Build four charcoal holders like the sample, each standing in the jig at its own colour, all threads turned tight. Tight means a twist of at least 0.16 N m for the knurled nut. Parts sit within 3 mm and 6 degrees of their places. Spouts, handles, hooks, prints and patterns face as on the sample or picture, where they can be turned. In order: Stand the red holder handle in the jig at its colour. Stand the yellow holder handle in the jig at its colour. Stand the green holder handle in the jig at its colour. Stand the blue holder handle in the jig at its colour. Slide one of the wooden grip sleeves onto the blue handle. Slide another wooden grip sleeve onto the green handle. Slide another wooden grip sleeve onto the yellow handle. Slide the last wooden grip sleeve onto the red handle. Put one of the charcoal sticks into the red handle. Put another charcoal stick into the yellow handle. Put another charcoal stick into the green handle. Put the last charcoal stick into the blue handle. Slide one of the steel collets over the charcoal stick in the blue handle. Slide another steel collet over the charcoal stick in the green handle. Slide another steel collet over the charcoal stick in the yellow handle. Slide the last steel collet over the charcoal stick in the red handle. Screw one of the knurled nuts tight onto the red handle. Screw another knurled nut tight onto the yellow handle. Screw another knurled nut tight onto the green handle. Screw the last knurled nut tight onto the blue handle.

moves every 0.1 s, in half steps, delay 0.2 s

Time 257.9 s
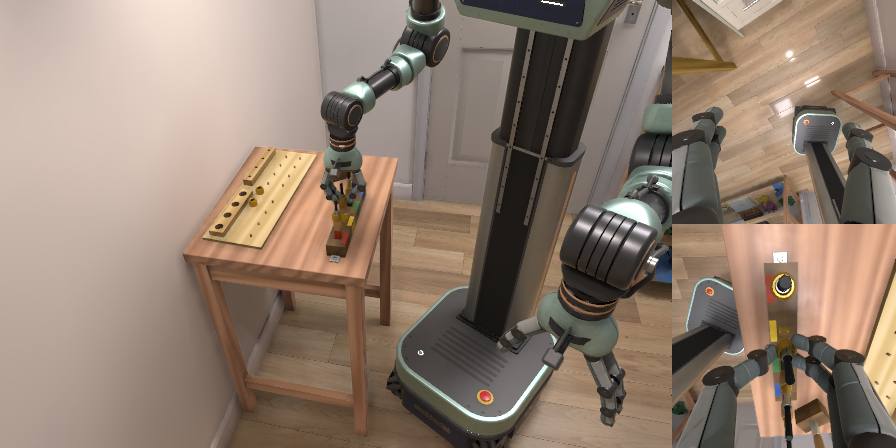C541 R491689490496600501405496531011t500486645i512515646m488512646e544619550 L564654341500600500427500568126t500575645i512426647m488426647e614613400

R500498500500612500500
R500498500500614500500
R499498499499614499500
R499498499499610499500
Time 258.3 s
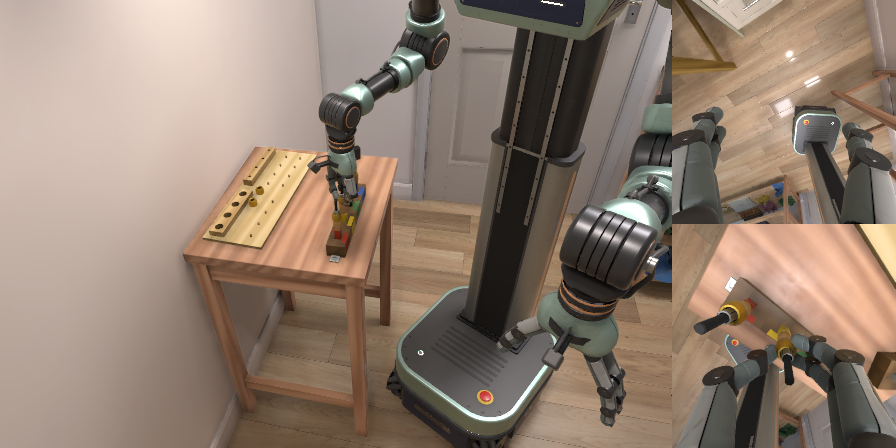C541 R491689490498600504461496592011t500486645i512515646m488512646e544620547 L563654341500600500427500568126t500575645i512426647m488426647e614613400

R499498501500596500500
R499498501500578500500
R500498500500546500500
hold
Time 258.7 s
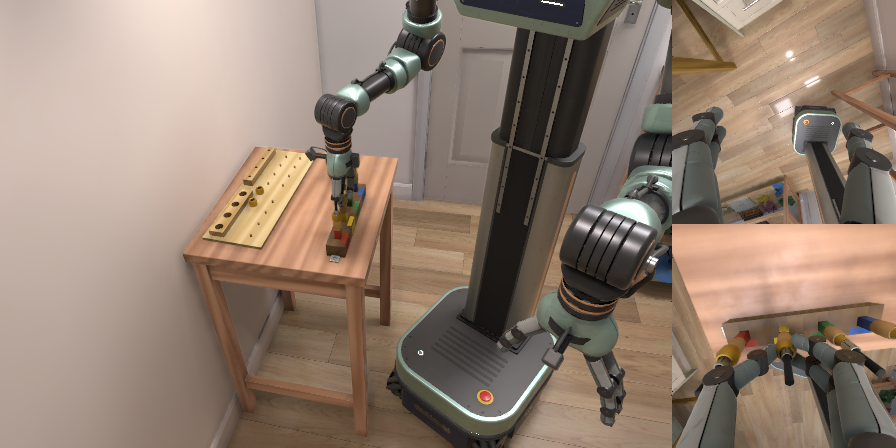C541 R491689489501600504536496593011t500486645i512515646m488512646e542620547 L563654341500600500427500568126t500575645i512426647m488426647e614613400

hold
hold
R501498501500496500500t500515493i500487495m500489495
R501498501500490500500t500499500i500499500m500499500
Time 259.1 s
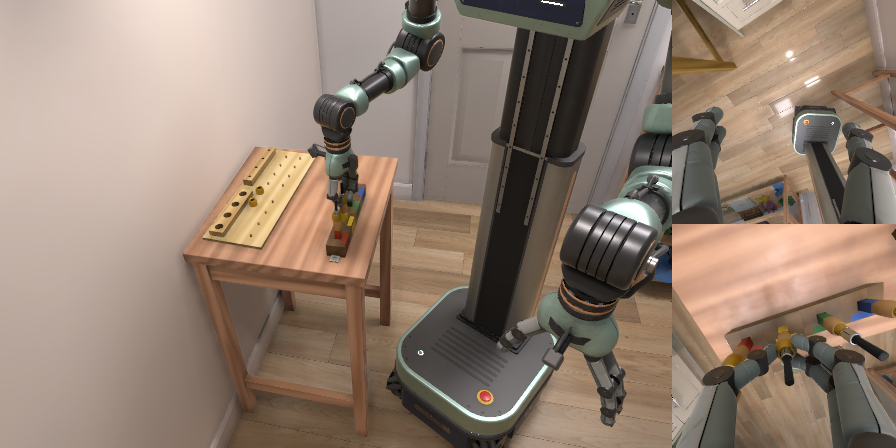C541 R490689489502600504548496588011t500486645i512515646m488512646e541620547 L564654341500600500427500568126t500575645i512426647m488426647e614613400

R501498501499482501500t500499500i500501500m500501500
R501498501499472501500t500498500i500503500m500503500
R503500503500452500500t500498500i500504500m500504500
R503500503500434500500t500498500
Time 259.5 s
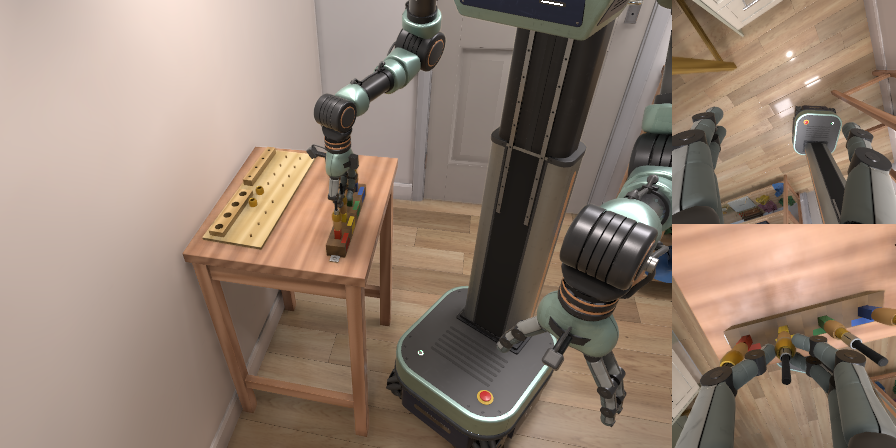C541 R490689489501600503538496592015t500483645i512517647m488514646e541620547 L564654341500600500427500568126t500575645i512426647m488426647e614613400

R503498503500410500500m500503500
R503498503500394500500t500498500m500503500
R503498506500384500500
R501498504500386500500m500502500
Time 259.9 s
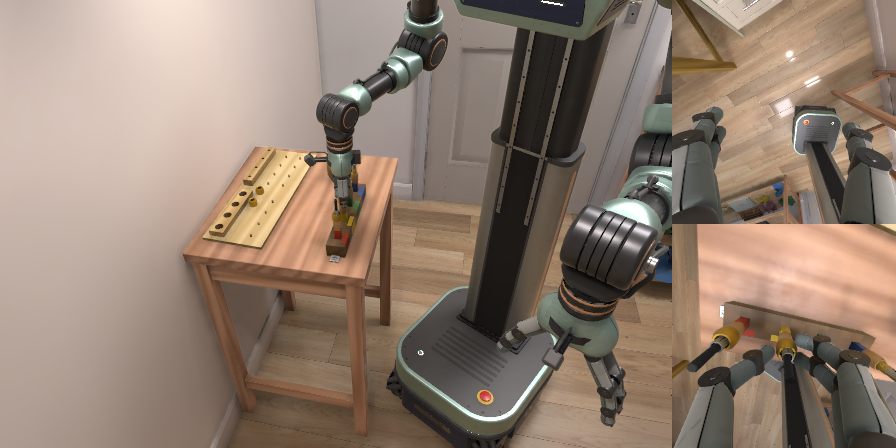C541 R491689489499600504483496598021t500481645i512520647m488518646e543620547 L564654341500600500427500568126t500575645i512426647m488426647e614613400

R501498504500384500500t500499500
R501498504500384500500
R501498504500384500500t500499500
R500498503500386500500
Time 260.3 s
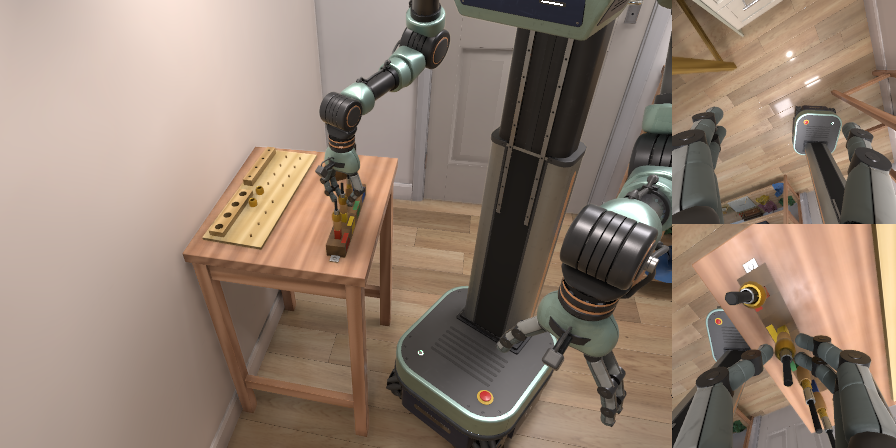C541 R491689490497600502414496551024t500479645i512520647m488520646e544620548 L564654341500600500427500568126t500575645i512426647m488426647e614613400

R500498503500386500500
R500498503500386500500
R499500501500384500500
R499500501499384499500
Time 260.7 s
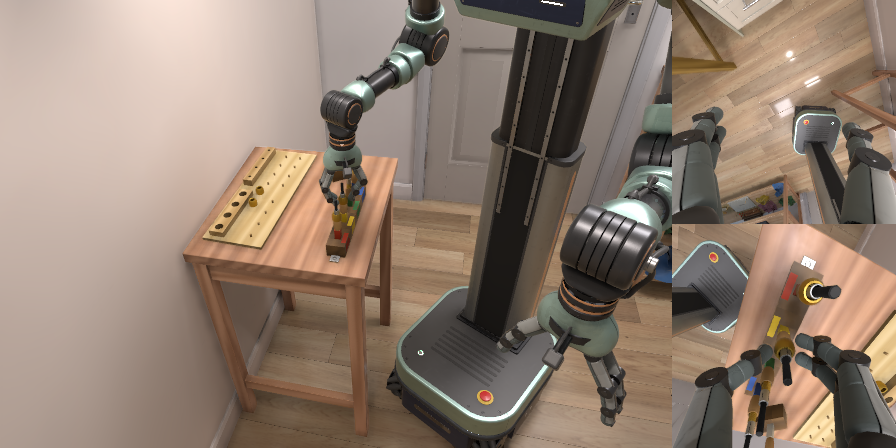C541 R491689490496600499405496469024t500479645i512520647m488520646e544619551 L564654341500600500427500568126t500575645i512426647m488426647e614613400

R499498501500382500500
R499498501500386500500
R499498501500384500500
R500498500500386500500
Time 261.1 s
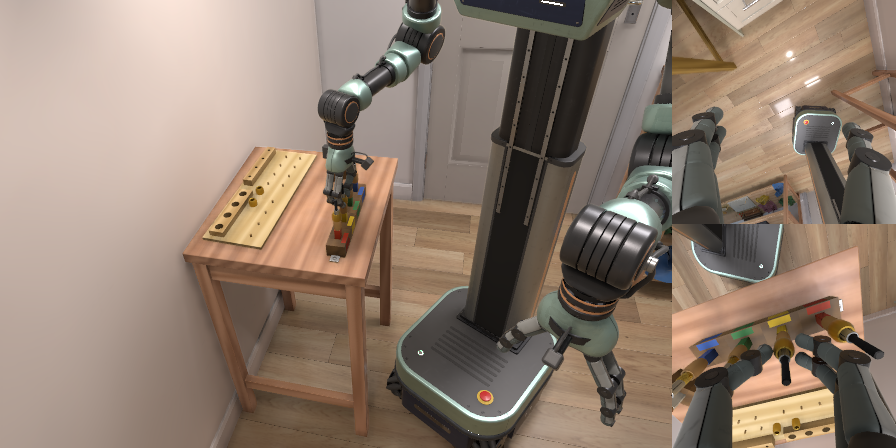C541 R490689490498600497463496407024t500479645i512520647m488520646e542618553 L563654341500600500427500568126t500575645i512426647m488426647e614613400

R500500500500384500500
R500500500500382500500
R500498500500384500500
R501498499500384500500
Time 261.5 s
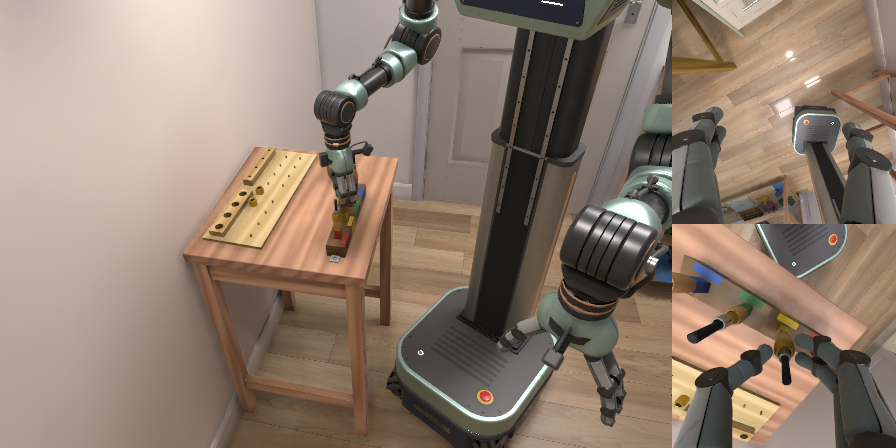C541 R490689490502600497546497411024t500479645i512520647m488520646e540618553 L564654341500600500427500568126t500575645i512426647m488426647e614613400

R501498499500384500500
R501498499500384500500
R503498500500384500500
R503500500500388500500
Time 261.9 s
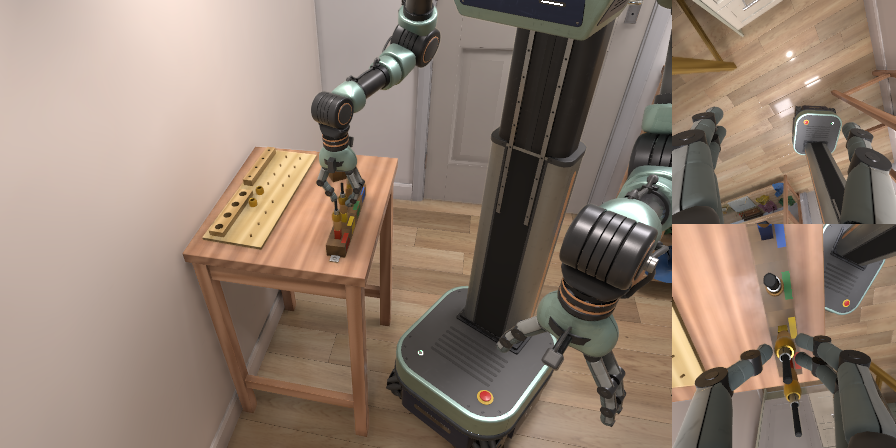C541 R490689490504600499597496478024t500479645i512520647m488520646e539619551 L563654341500600500427500568126t500575645i512426647m488426647e614613400

R503500500500400500500
R504498501500422500500
R503498503499456501500
hold
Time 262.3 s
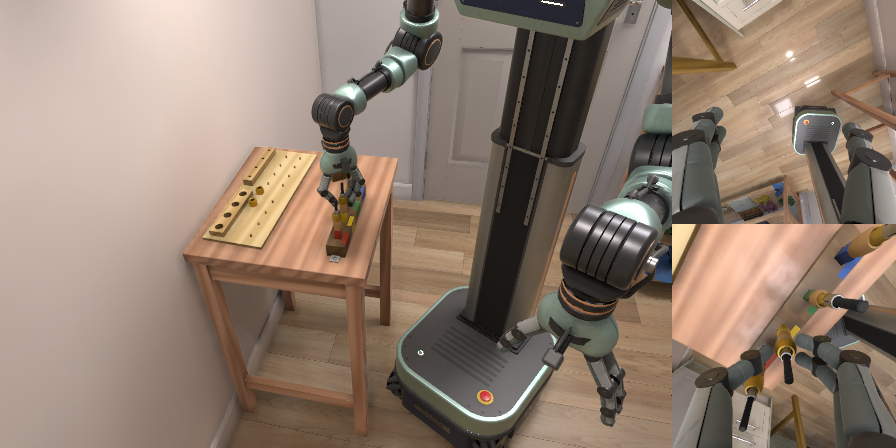C541 R490689489503600502585496552024t500479645i512520647m488520646e540620548 L564654341500600500427500568126t500575645i512426647m488426647e614613400

R500498503500498500500
hold
hold
R500500500500506500500t500504500i500495500m500496500
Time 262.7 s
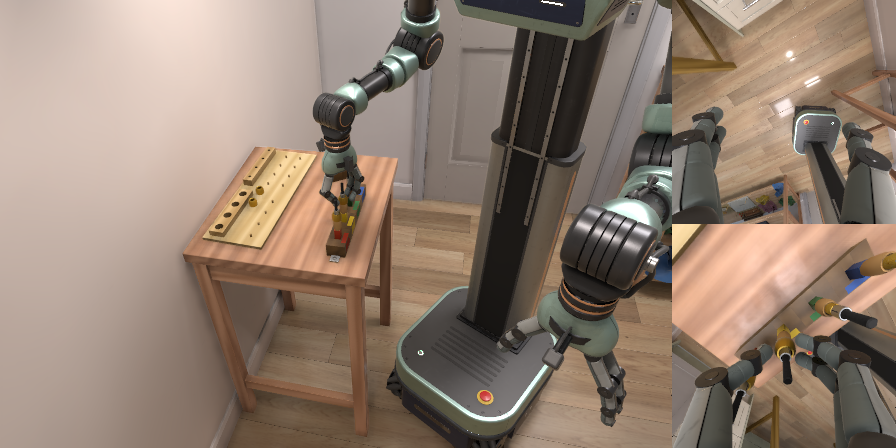C541 R490689490503600502578496563024t500479645i512520647m488520646e540620548 L564654341500600500427500568126t500575645i512426647m488426647e614613400

R500502500500514500500
R500500500500524500500t500504500i500495500m500496500
R500498503500534500500t500505500i500494500m500496500
R500498503500554500500i500499500m500496500
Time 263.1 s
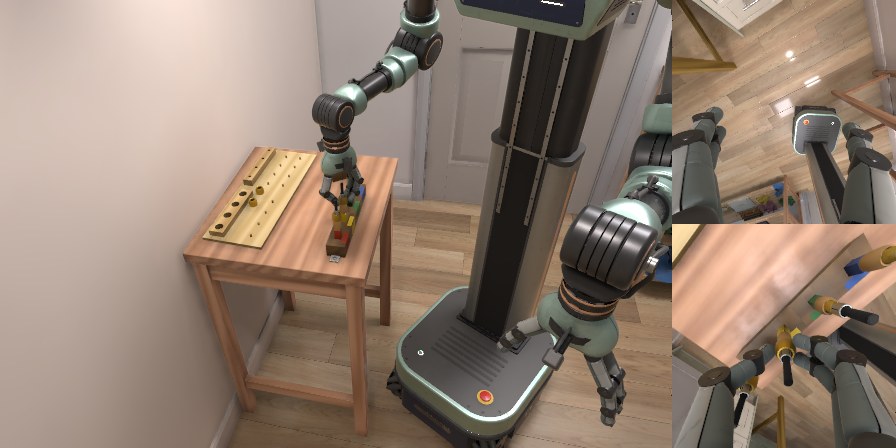C541 R490690489503600502582496557018t500482645i512517647m488517646e540620548 L564654341500600500427500568126t500575645i512426647m488426647e614613400

R500498503500572500500t500499500m500495500
R500500503500590500500t500506498i500494498m500496499
R500500503499608501500t500517492i500484494m500489495
R501500504499614501500t500524489i500481492m500485493
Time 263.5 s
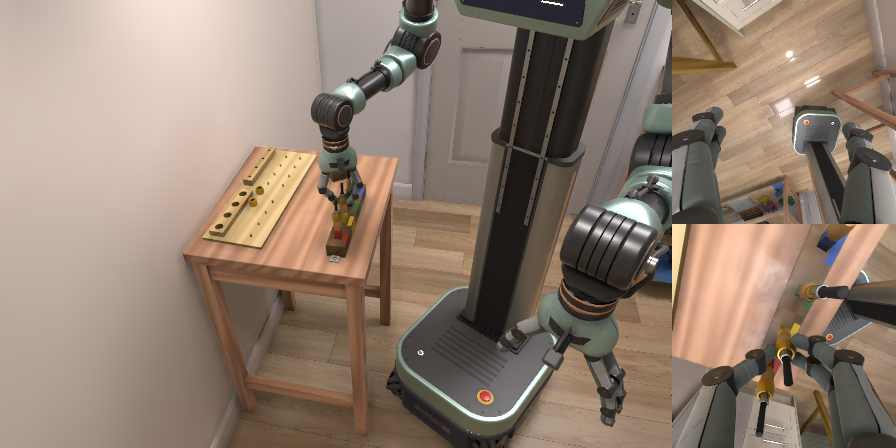C541 R490689490504600501599496516015t500483646i512516647m488514647e539620549 L564654341500600500427500568126t500575645i512426647m488426647e614613400

R501498504500614500500t500525487i500479491m500483492
R501498504499616499500t500527485i500477489m500481491
R501498504500616500500t500529483i500475488m500479489
R503498503500612500500
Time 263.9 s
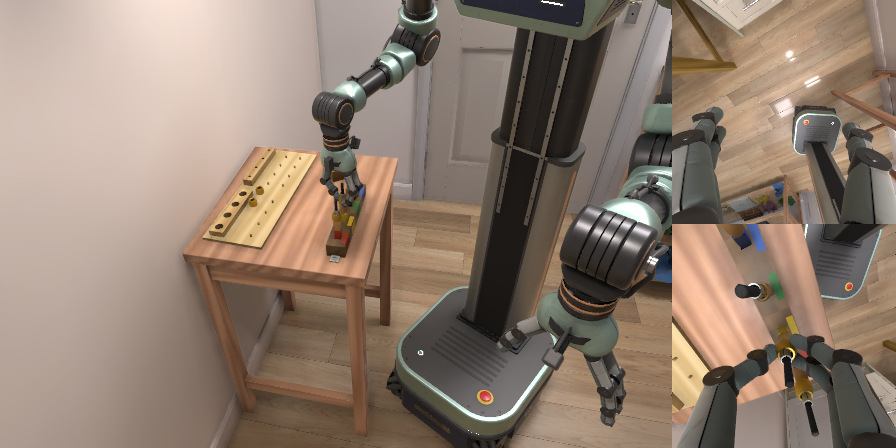C541 R490690490503600498577497437011t500486645i512514647m488513646e539619551 L564654341500600500427500568126t500575645i512426647m488426647e614613400

R503498503500614500500t500528484
R503498503500616500500
R504498501500614500500
R504498501500614500500
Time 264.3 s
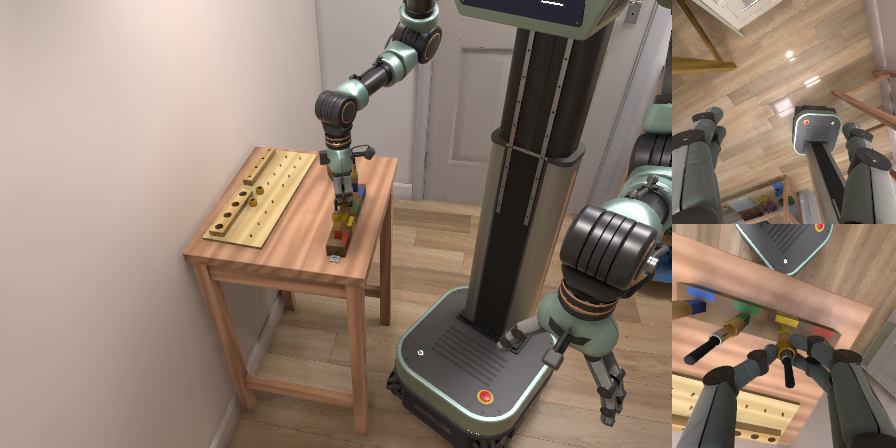C541 R490690491500600497503497400010t500486645i512514647m488512646e540618553 L564654341500600500427500568126t500575645i512426647m488426647e614613400

R504498501500614500500
R503498500500614500500
R503498500500614500500
R503498500500616500500
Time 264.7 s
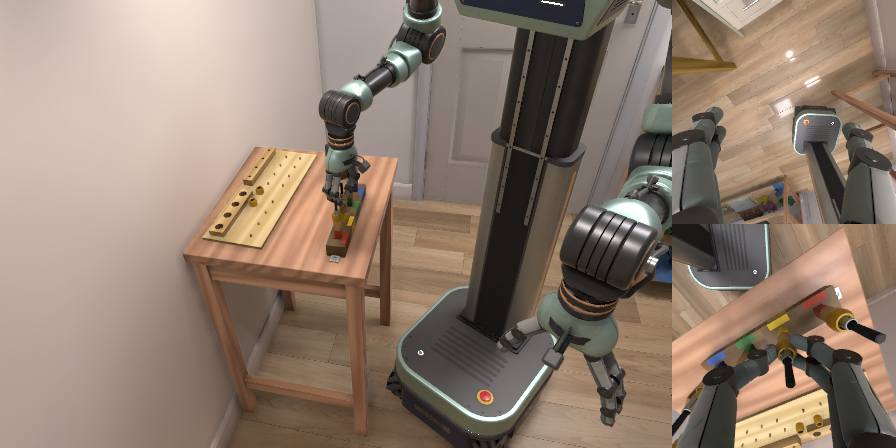C541 R491690491497600498427497432010t500486645i512514647m488512646e542618553 L563654341500600500427500568126t500575645i512426647m488426647e614613400

R503498500500616500500
R501498499500614500500
R501498499500616500500
R501498499500614500500
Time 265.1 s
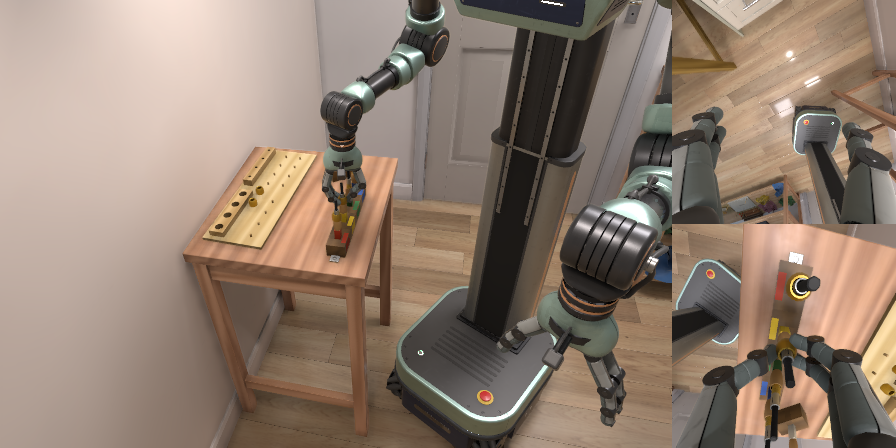C541 R491690490497600500401497511010t500486645i512514647m488512646e544619550 L564654341500600500427500568126t500575645i512426647m488426647e614613400

R501498499500612500500
R500498500500616500500t500525486i500477489m500481491
R500498500500614500500t500528484i500475488m500479490
R499498499500616500500
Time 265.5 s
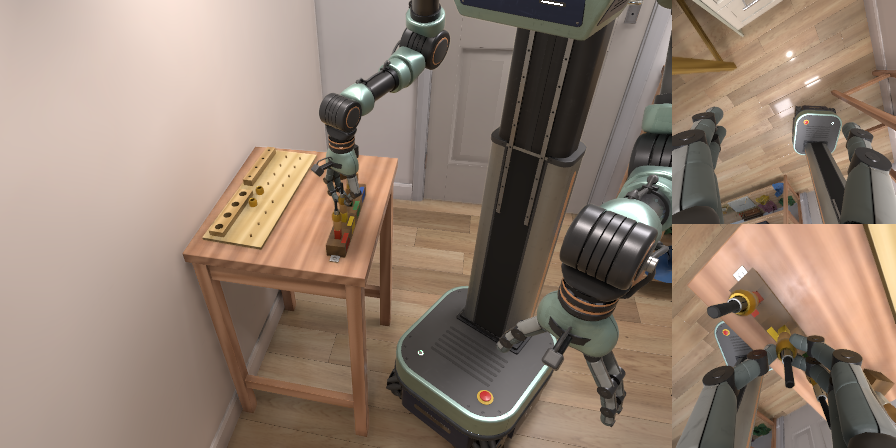C541 R491690490498600503442496581010t500486645i512514647m488512646e544620548 L563654341500600500427500568126t500575645i512426647m488426647e614613400

R499498499500612500500
R499498501500596500500t500523488i500479490m500483492
R499498501500578500500t500520491i500482492m500486494
R501498501500546500500
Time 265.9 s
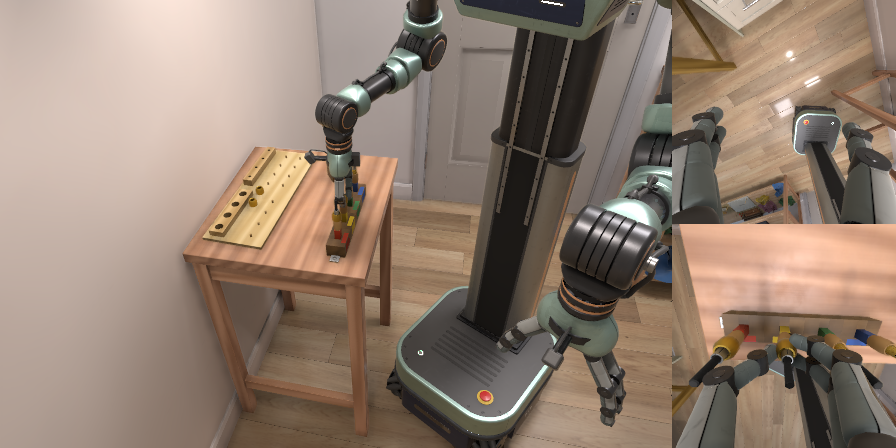C541 R491690489501600504521496598010t500486645i512514647m488512646e542620547 L563654341500600500427500568126t500575645i512426647m488426647e614613400

Rt500521490i500481492m500484493
Rt500524487i500478490m500482491
Rt500527485i500476489m500480490
Rt500522489i500481492m500483493
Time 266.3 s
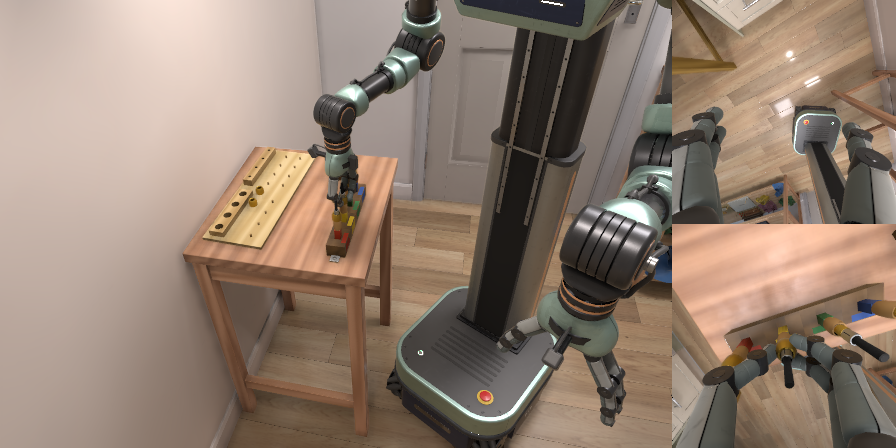C541 R490690489502600504547496588010t500486645i512514647m488513646e541620547 L563654341500600500427500568126t500575645i512426647m488426647e614613400

R501498501500496500500t500508497i500493498m500494498
R501498501500492500500t500499500i500501500m500501500
R501498501500484500500t500498500i500502500m500502500
R501498501500472500500t500497500i500503500m500503500
R501498501500454500500t500496500i500504500m500504500
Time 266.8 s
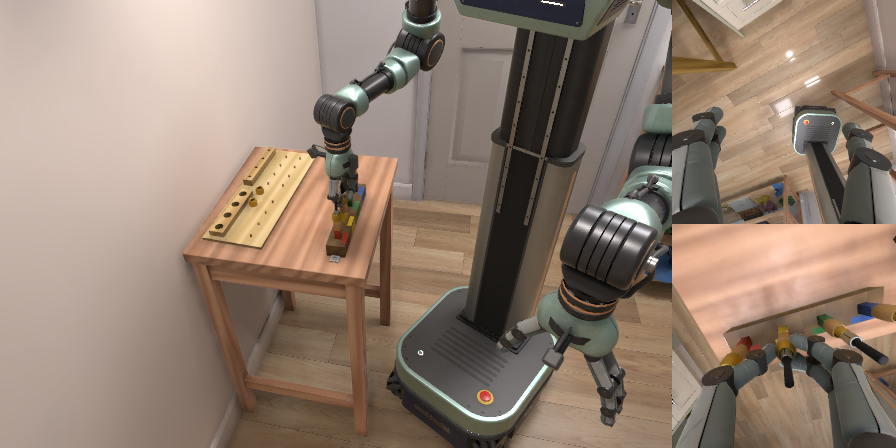C541 R490690489502600504543496590014t500484645i512515647m488514646e541620547 L564654341500600500427500568126t500575645i512426647m488426647e614613400

R503498503499434501500t500496500i500505499m500505500
R503498503499410501500i500503499
R504498504500392500500
R503498503500386500500
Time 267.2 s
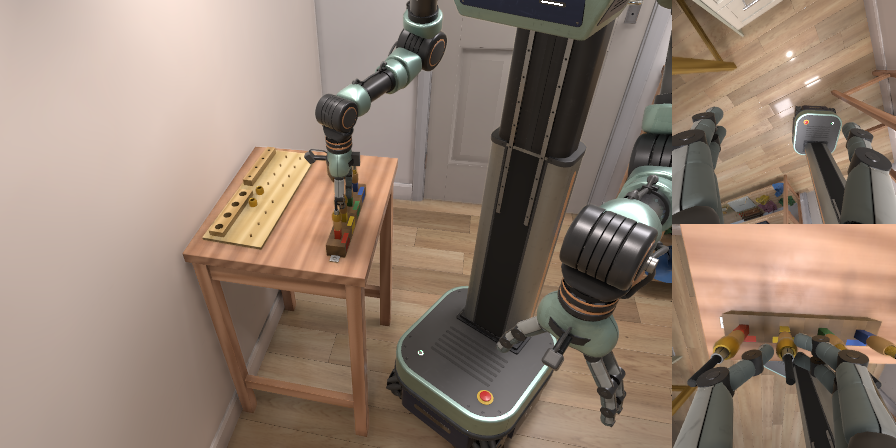C541 R491690490500600504503496600023t500479645i512520647m488519646e542620547 L563654341500600500427500568126t500575645i512426647m488426647e614613400

R501498504500386500500
R500498503500384500500
R501498504500382500500
R501498504500382500500
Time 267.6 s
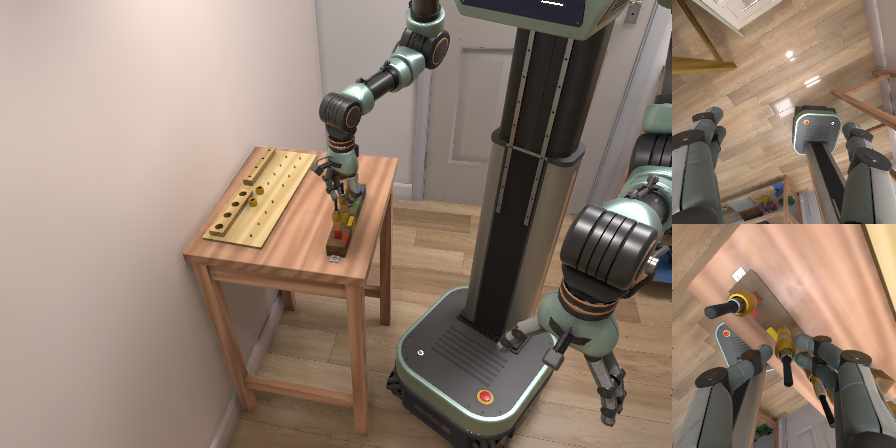C541 R491689490497600503427496569025t500479645i512521646m488520646e544620548 L564654341500600500427500568126t500575645i512426647m488426647e614613400

R500500503500386500500
R500500503500382500500
R500498503500386500500
R499498501500402500500
